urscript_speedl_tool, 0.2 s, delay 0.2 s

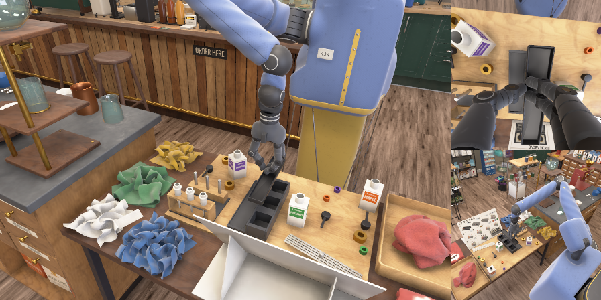R 131 641 851, 0 100 0, 90 0 -43, 0, tips 0 -10 176, 15 8 177, -15 8 177. Base. Camera 803, -1 56 83, 100 1 0

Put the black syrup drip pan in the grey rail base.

speedl(in_tool([-0.018, -0.107, 0.179, 0.00, 0.00, 0.00]), a=5)
rq_move(255)
set_thumb([0.000, 0.000, 0.000])
set_index([0.000, 0.000, 0.000])
set_middle([0.000, 0.000, 0.000])
set_base([0.000, 0.000, 0.00])
